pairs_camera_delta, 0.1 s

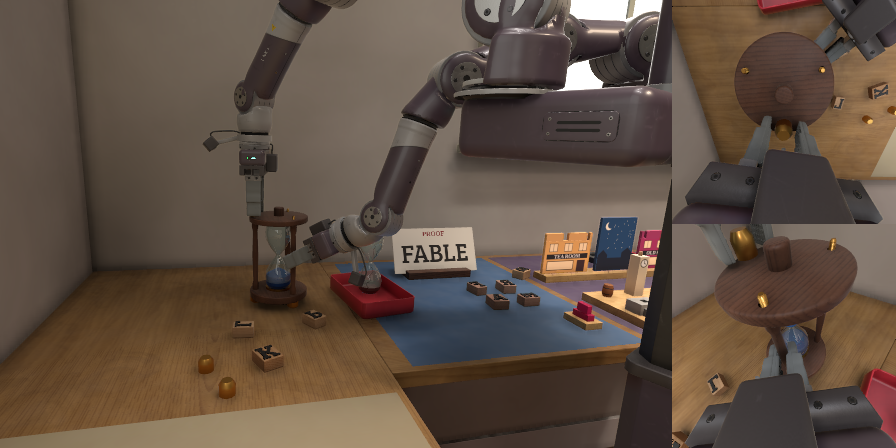R -90 76 892, -78 39 50, 47 -16 87, 12. L -170 -33 894, -3 98 21, 5 21 -98, 35. Base. Camera 365, 3 -98 -21

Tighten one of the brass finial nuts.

R: position x=+0 y=+1 z=+0 rotation rx=-0.1 ry=-0.1 rz=+0.0 grip=-12 | L: position x=-1 y=+0 z=+1 rotation rx=+0.9 ry=-29.3 rz=-6.2 | base forward=+0 left=+0 turn_left=+0.0
